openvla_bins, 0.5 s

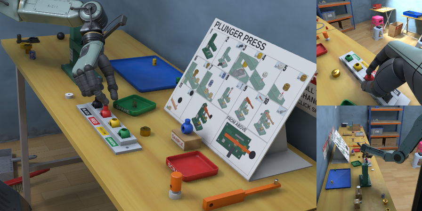R -136 -24 1411, 45 89 5, -53 31 -79, 9, tips 19 36 148, 21 76 150, 8 52 89, -13 48 80. Camera 623, 6 -91 -40

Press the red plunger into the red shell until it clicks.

127 143 135 128 128 128 21 128 128 128 127 129 128 128 128 128 128 128 128
